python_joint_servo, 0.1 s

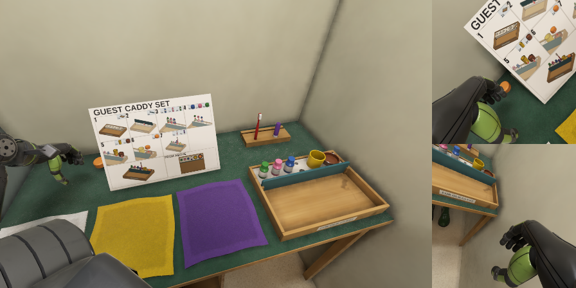R joints 2 54 24 125 64 -93 5, 384 -380 196, 0 -2 -100, 97 24 -1, 42, tips 15 18 124, 21 75 125, 4 75 125, -12 76 122, -28 78 109. L joints -34 38 73 110 57 -85 -5, 206 630 140, 1 -1 -100, -86 -50 0, 63, tips 15 -8 125, 21 -86 126, 3 -86 126, -13 -85 122, -27 -85 110. Torso joints 433. Base. Head 30 42. Camera 91 42 609, 64 37 -67, 50 -87 0
right.servo_j([0.042, 0.938, 0.412, 2.189, 1.118, -1.630, 0.083])
right.gripper.move(0.042)
right.move_thumb(0.015, 0.018, 0.124)
right.move_index(0.021, 0.075, 0.125)
right.move_middle(0.004, 0.075, 0.125)
right.move_ring(-0.012, 0.076, 0.122)
right.move_little(-0.028, 0.078, 0.109)
left.servo_j([-0.591, 0.659, 1.276, 1.922, 1.002, -1.484, -0.082])
left.gripper.move(0.063)
left.move_thumb(0.015, -0.008, 0.125)
left.move_index(0.021, -0.086, 0.126)
left.move_middle(0.003, -0.086, 0.126)
left.move_ring(-0.013, -0.085, 0.122)
left.move_little(-0.027, -0.085, 0.110)
torso.move(0.433)
base.move(0.000, 0.000, 0.000)
head.move(0.525, 0.734)

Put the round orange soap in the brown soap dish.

right.servo_j([0.043, 0.938, 0.410, 2.189, 1.117, -1.630, 0.083])
right.move_thumb(0.015, 0.017, 0.124)
right.move_middle(0.004, 0.076, 0.125)
left.servo_j([-0.569, 0.722, 1.266, 1.735, 1.016, -1.422, -0.187])
left.move_ring(-0.013, -0.086, 0.122)
left.move_little(-0.027, -0.089, 0.109)
base.move(0.000, 0.000, 0.001)
head.move(0.524, 0.734)
